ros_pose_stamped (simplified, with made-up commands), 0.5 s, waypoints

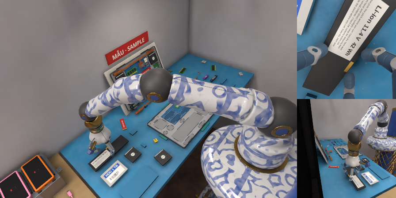R 591 289 30, 0 0 -100, 100 0 0, 52, tips 0 -39 147, 24 20 146, -24 20 145. Base. Camera 40 474 775, 56 -49 -67, -73 -67 -12
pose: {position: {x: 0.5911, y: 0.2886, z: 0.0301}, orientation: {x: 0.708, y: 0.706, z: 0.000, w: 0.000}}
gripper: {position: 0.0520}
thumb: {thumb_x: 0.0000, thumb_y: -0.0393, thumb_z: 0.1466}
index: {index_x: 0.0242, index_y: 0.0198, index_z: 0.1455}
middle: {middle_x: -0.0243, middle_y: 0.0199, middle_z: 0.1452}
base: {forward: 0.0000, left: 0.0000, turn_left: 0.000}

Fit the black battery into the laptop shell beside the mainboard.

pose: {position: {x: 0.5784, y: 0.2656, z: 0.0566}, orientation: {x: 0.708, y: 0.706, z: 0.000, w: 0.001}}
gripper: {position: 0.0372}
thumb: {thumb_x: 0.0000, thumb_y: -0.0257, thumb_z: 0.1435}
index: {index_x: 0.0185, index_y: 0.0104, index_z: 0.1430}
middle: {middle_x: -0.0184, middle_y: 0.0106, middle_z: 0.1421}
base: {forward: -0.0001, left: 0.0002, turn_left: 0.000}
